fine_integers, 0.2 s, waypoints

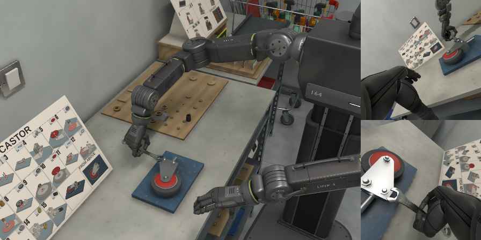R 453 -514 57, -29 5 -96, 95 -12 -29, 2, tips 14 28 91, 15 48 92, 5 38 52, -9 36 47, -19 35 43. L 588 -168 117, 12 -27 -96, -41 87 -29, 81, tips 13 10 103, 18 -89 104, 3 -90 105, -11 -90 102, -24 -88 86. Base. Camera 1202 116 938, -67 -43 -61, -54 84 0
45338,-51388,5680,-21712,-19177,2712,239,1406,2760,9095,1536,4758,9163,539,3760,5249,-889,3592,4663,-1861,3519,4271,58844,-16775,11671,-6616,29736,-4446,8060,1265,1040,10328,1773,-8906,10425,334,-8955,10524,-1054,-9009,10211,-2366,-8788,8574,0,0,0

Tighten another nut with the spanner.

45347,-51064,5704,-21710,-19176,2716,0,1533,3540,8691,1657,4299,8942,537,3762,5242,-906,3613,4634,-1832,3516,4271,58839,-16777,11670,-6610,29731,-4451,8060,1263,1036,10330,1774,-8905,10425,334,-8955,10525,-1055,-9011,10210,-2367,-8788,8574,4,3,0
